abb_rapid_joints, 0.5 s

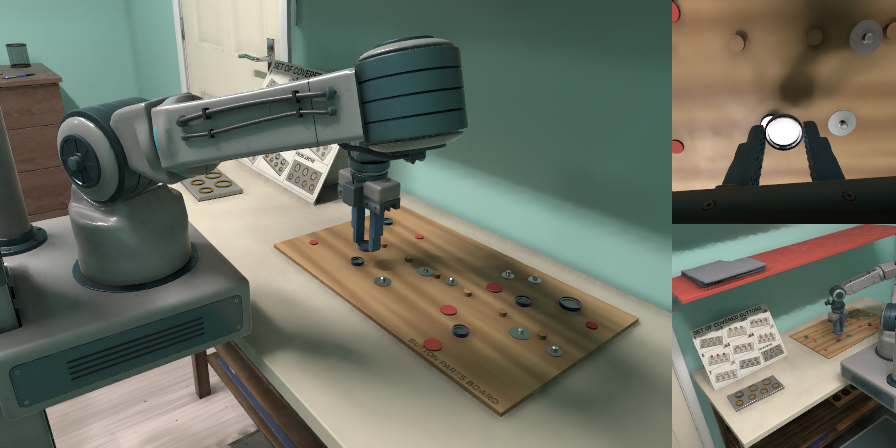R joints 63 74 81 129 -83 73 61, 442 -26 60, 0 -1 -100, 5 -100 1, 33. Torso joints 511. Base. Camera -82 -683 484, 52 74 -43, 83 -56 2
MoveAbsJ [62.9,73.8,80.9,129.3,-83.2,73.3,61.1], vmax, fine, tool0;
g_MoveTo 33.2;
Set_torso [510.6];
Set_base [0.0,0.0,0.0];

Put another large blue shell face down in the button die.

MoveAbsJ [44.1,74.5,81.3,129.2,-83.5,73.7,72.2], vmax, fine, tool0;
g_MoveTo 29.2;
Set_base [0.1,0.0,0.0];
